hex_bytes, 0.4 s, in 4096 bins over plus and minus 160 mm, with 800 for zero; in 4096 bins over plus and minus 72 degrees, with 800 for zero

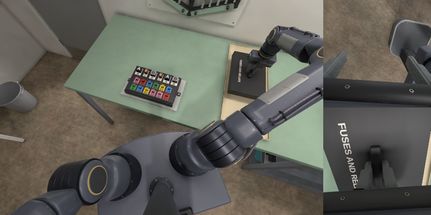R 481 646 502, 0 100 0, 96 0 -28, 17. L -496 388 16, 0 100 0, 94 0 35, 110. Base. Head -15 66. Camera 745, 0 91 40, 100 0 0

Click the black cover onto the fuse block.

6DD4F563A7FE7FF6D2FFF7FC7FC801800800800000800800800800800
